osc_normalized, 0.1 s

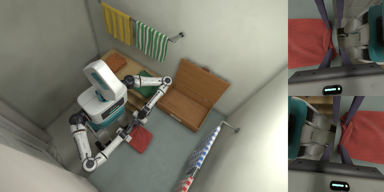R 258 -9 842, -22 22 -95, 97 14 -20, 34. L 248 102 844, -16 -35 -92, -97 -14 22, 34. Base. Camera 658 -278 2303, -33 39 -86, 71 70 5

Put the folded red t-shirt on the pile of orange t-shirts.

[-0.016, -0.006, 0.023, -0.012, 0.023, 0.000, 0.47, -0.017, -0.004, 0.017, -0.017, 0.040, 0.000, 0.46, 0.000, 0.000, 0.000]
